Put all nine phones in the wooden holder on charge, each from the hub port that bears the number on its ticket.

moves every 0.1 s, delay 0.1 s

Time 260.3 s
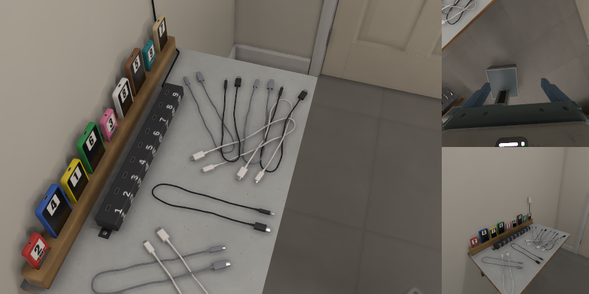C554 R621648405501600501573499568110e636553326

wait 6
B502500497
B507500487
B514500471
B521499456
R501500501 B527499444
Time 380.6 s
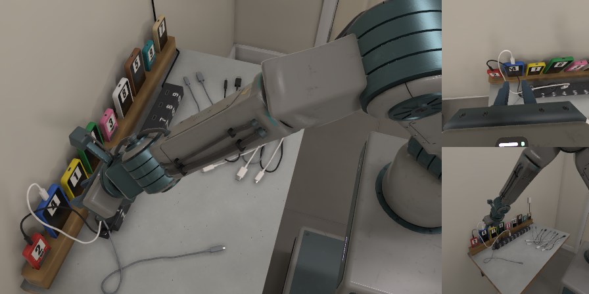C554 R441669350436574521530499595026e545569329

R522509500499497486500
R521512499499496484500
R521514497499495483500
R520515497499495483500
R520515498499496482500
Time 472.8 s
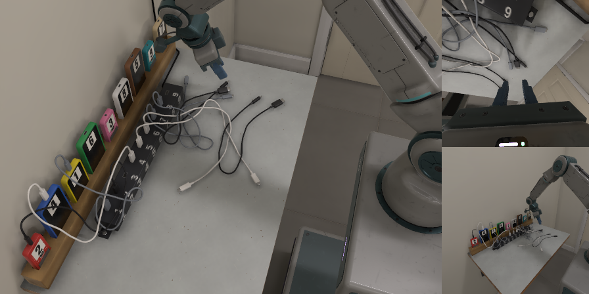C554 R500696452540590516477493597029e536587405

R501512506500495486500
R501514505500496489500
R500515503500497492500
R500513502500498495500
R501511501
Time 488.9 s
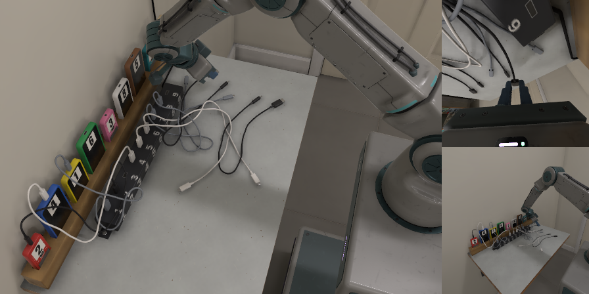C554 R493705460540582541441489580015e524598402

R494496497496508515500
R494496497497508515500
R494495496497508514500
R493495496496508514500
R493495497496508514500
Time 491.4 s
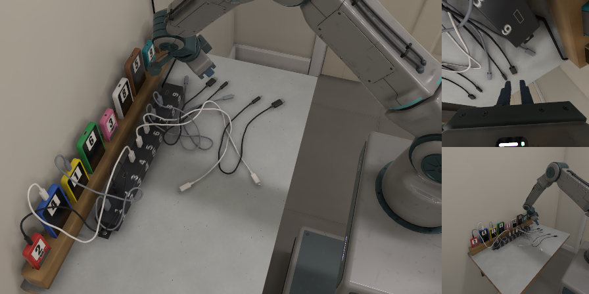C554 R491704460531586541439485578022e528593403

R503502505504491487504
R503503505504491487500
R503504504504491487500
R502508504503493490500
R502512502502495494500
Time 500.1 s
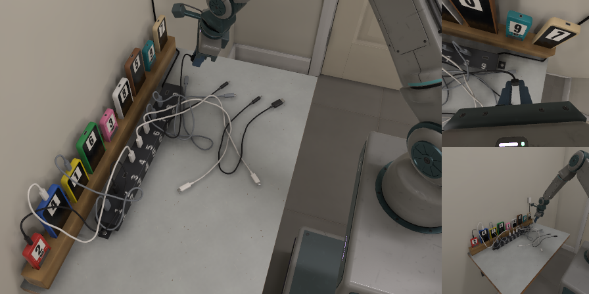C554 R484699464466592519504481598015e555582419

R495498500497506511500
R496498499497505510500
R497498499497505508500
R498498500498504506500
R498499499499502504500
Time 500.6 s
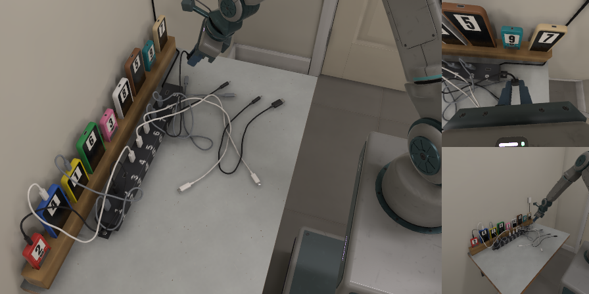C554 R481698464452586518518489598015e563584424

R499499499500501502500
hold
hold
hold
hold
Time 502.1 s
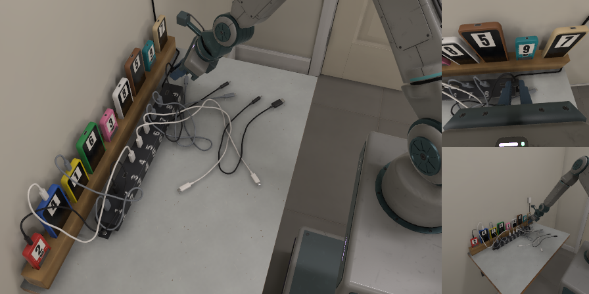C554 R470702454439576521530498595015e559589427

R493503486500500500500
R497502491
R499501495
hold
hold
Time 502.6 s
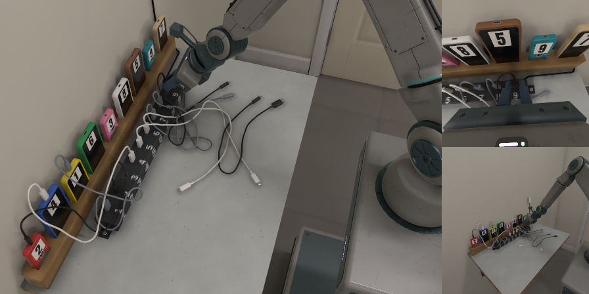C554 R467703448438576521530499595015e554589424

hold
R499501499
R498503499
R499504499
R500503500
R500503500
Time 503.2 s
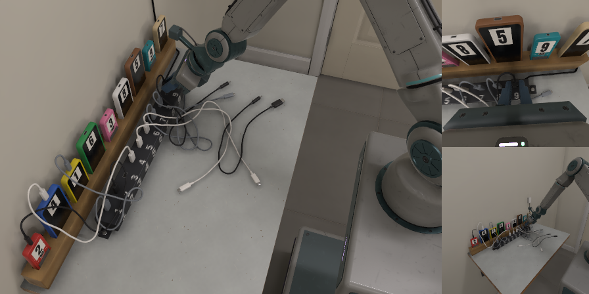C554 R466705447438576521530499595015e553589424

R499503500
R499503500
R500503500
R501503500
R500503500
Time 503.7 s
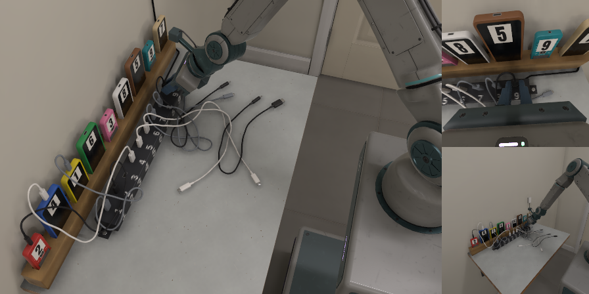C554 R466706447438576521530499595015e553591425

R500504500
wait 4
R501502500
hold
R501501500
hold
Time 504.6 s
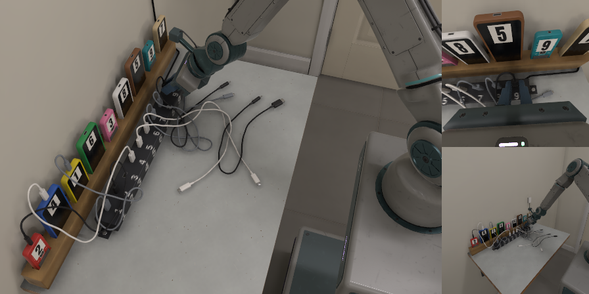C554 R466706447438575521530499595015e553591425

R502501500
R502502500
R501502500
R501502499
R501502499
hold
R501502499
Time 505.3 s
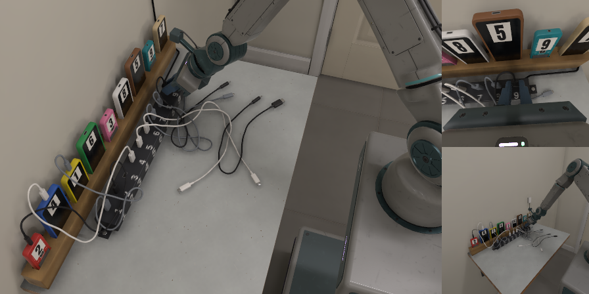C554 R466707447438575521530499595015e553591425

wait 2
R501503499
hold
R502504499
R502505499
R502505500
R502506500
hold
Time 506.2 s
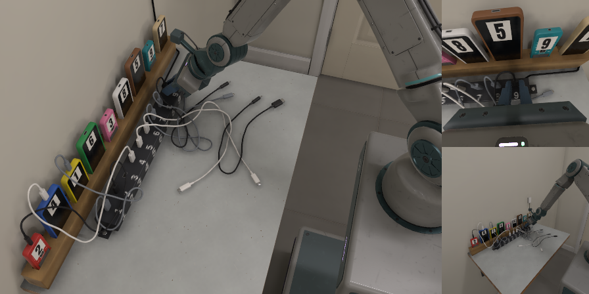C554 R466707447437575521530499595015e553592426

R502507499
hold
R501508499
hold
hold
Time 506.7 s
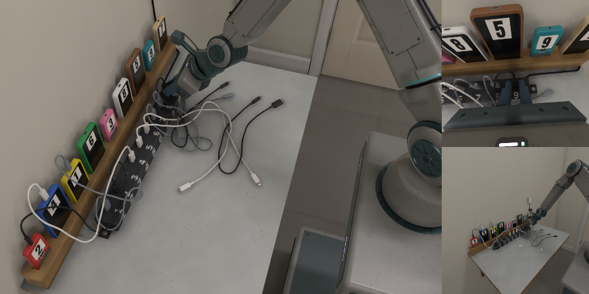C554 R466708447437575521530499595015e553592426

hold
hold
hold
R501503500
R501502500
R501501500
R501500500
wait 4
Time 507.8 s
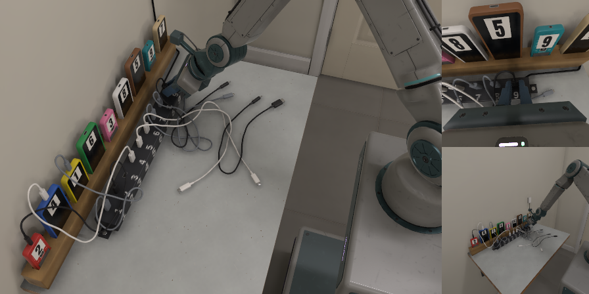C554 R466708448438576521530499595015e553592426

hold
R500499500
hold
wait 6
R501500499500500500514
R501500499500500500510
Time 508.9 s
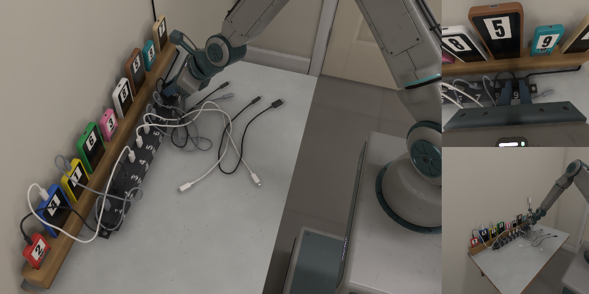C554 R466708448438576521530499595019e552592425

hold
R500500500
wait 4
R508494498500500500505
R517488496500500499504
R527480495501499497500
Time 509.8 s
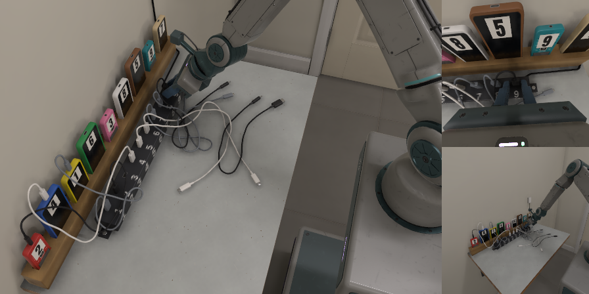C554 R467707447438576521530499595026e553591425

R534476495501497494500
R538476496501495491500
R537478499502494488500
R532484500502494487500
R527491499502493486500
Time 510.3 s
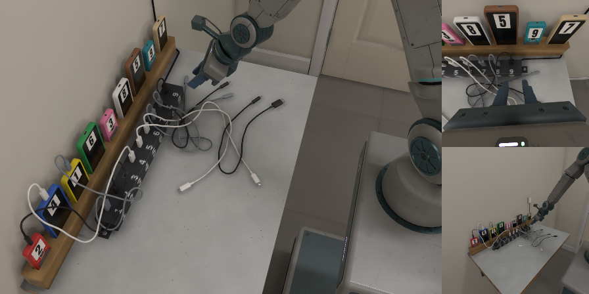C554 R485695445447583519524493597029e564576416

R522497501502493485500
R518500501502493485500
R517502499502493485500
R518502499503493485500
R517501500503493484500
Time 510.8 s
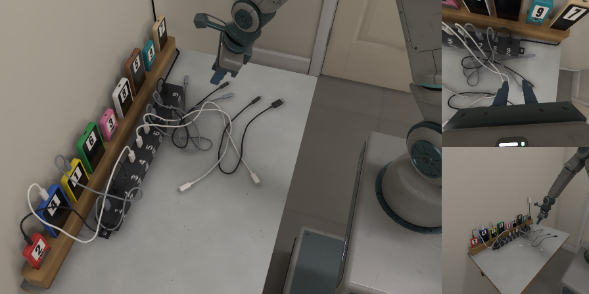C554 R497693445469593517508485599029e562570406

R516501500502493484500
R517501501502493485500
R517501501503493485500
R516501500503493485500
R516501500503493485500
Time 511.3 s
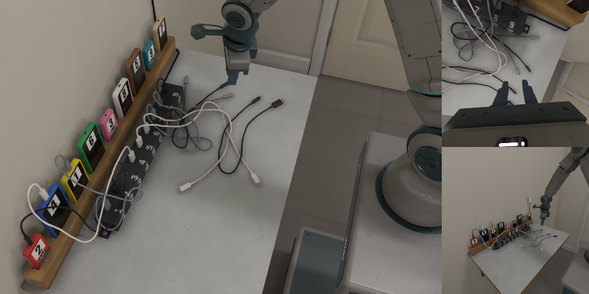C554 R507694445494598519490481598029e555569400

R517501501502493485500
R517500500502493485500
R517501500503493485500
R517501500503493485500
R517503500502493485500
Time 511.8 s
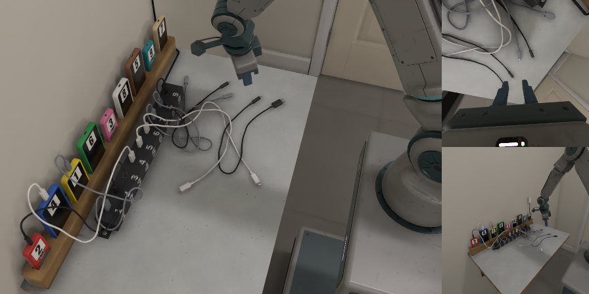C554 R516694445518595524471482594029e549571396

R518505500502493486500
R519508499503493486500
R519509499503493485500
R519510500503493485500
R519509500503493485500
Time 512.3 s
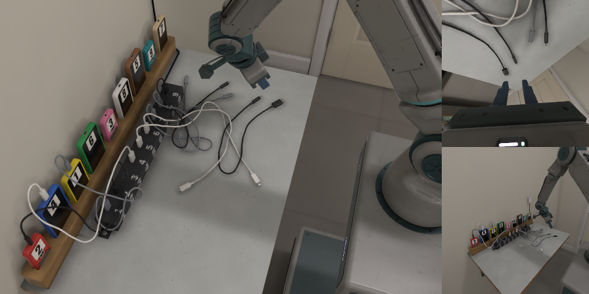C554 R525698445539586532455488588029e541575394

R518509499502493485500
R516511499502493486500
R513514501502495490500
R509516501501497493500
R505515500501498496500
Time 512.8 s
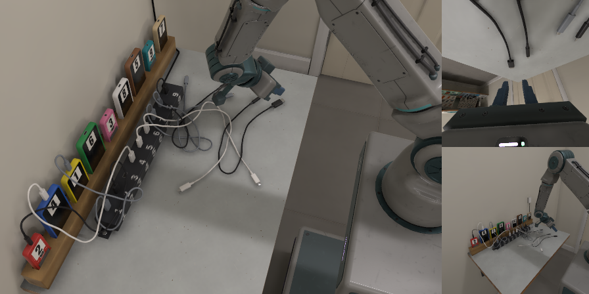C554 R534704445555573541442497582029e531583392

R502512499
R501506499
hold
hold
R500500500
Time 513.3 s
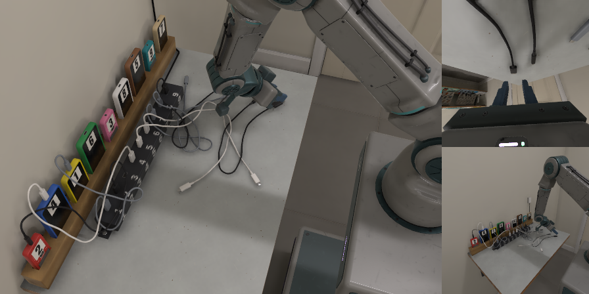C554 R536709445557570543441499581029e527587393

R500501500500500500497
R500507499500501500507
R500512498499502500500
R500515498
R501515499500501500500
R500510499
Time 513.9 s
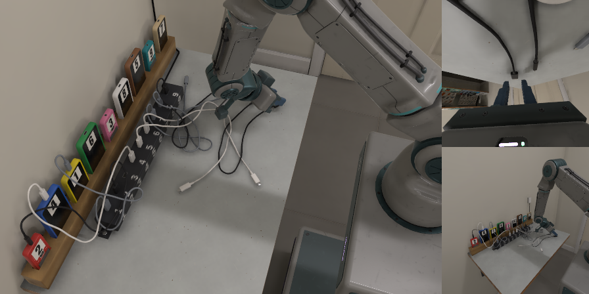C554 R536713444558571541442499582026e525591394

R500503500500500500503
hold
R500500500500500500496
R500500500500500500491
R500501500
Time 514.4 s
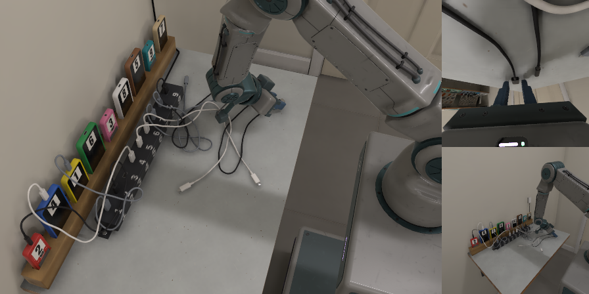C554 R536716444558570541443499582025e523593395

R501502501
R500503501
hold
R500501500
hold
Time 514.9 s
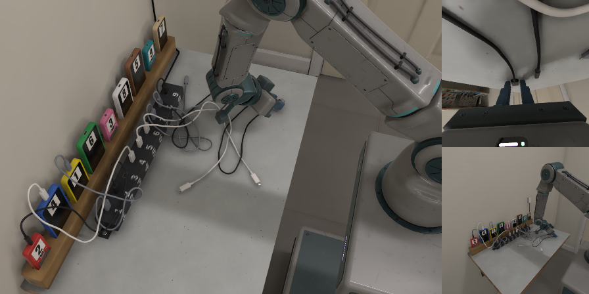C554 R536717444558570541443499582020e523594395

hold
hold
hold
hold
R500501500
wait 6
R500500500500500500480
hold
hold
hold
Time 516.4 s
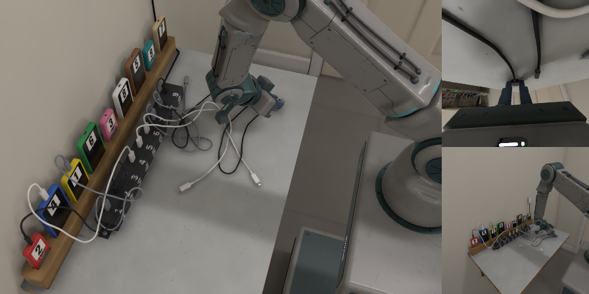C554 R536717444558570541443499582015e523594395

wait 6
R502491501500501502500
R503482502499502504500
R504477501499505506500
R504478499499507508500
R502483498498509509500
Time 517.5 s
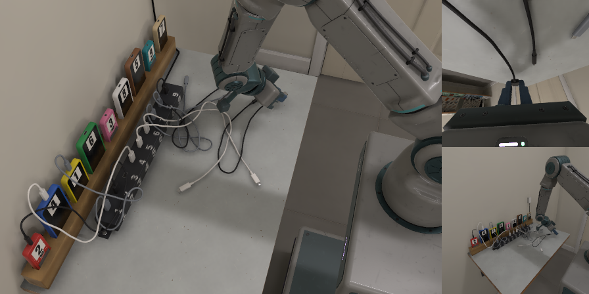C554 R537709445555575538447496585015e528587395

R502489496498510509500
R502493496498511509500
R501494495498511510500
R502493494498511510500
R502493494498511509500
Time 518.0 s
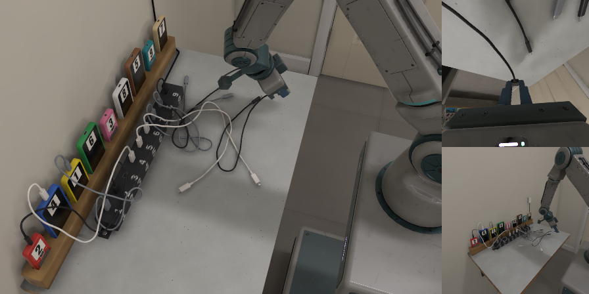C554 R538704442546585525465491593015e539578397

R501494495498511509500
R501494496498511509500
R501494495499511509500
R500494493499511510500
R498493489498510510500
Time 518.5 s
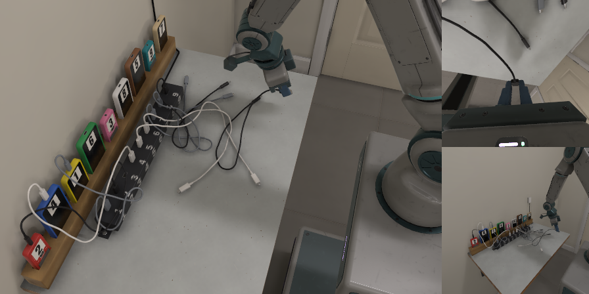C554 R539700439535592515487489599015e548572398

R497492485498510510500
R494492480498510509500
R493492477498511509500
R492492476498511510500
R492492475498510510500
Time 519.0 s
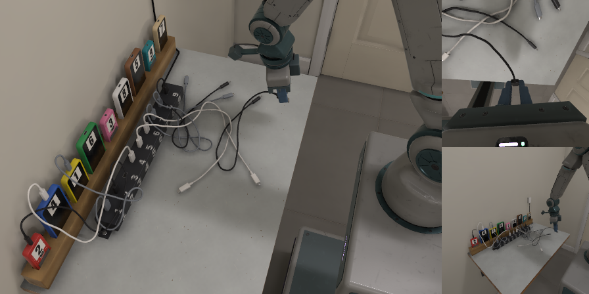C554 R536696430520598506509492599015e558565394

R491493475498509509500
R490494473498509509500
R486494469499507507500
R483494466499505504500
R480494462499503503500
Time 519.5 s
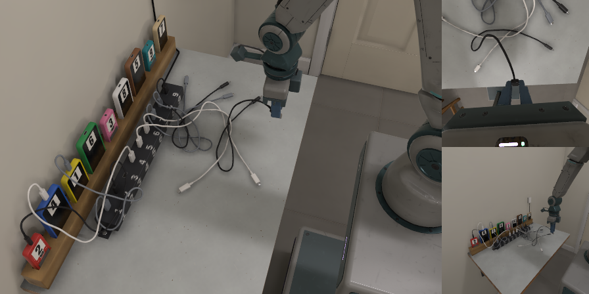C554 R530692414505600502525497597015e564559387

R479495460
R478496459500501501500
R477497459500501502500
R476497461500501503500
R474498463500501504500
